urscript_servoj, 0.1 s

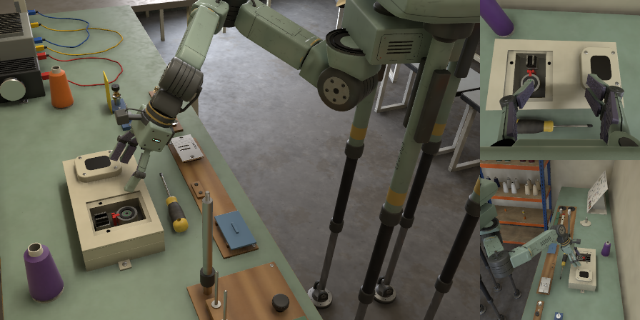R joints 47 108 -86 120 -103 72 66, 751 125 912, 52 7 -85, 22 -97 5, 90. Torso joints 616. Base. Camera 668 1017 1626, -15 -78 -61, -99 16 4
servoj([0.8190, 1.8794, -1.5038, 2.0997, -1.7995, 1.2649, 1.1524])
rq_move(63)
set_torso([0.616])
set_base([0.000, 0.000, 0.0000])

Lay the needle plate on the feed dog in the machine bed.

servoj([1.0550, 1.8525, -1.4842, 2.3641, -2.0254, 1.1993, 1.2520])
rq_move(21)
set_base([0.000, 0.000, 0.0001])
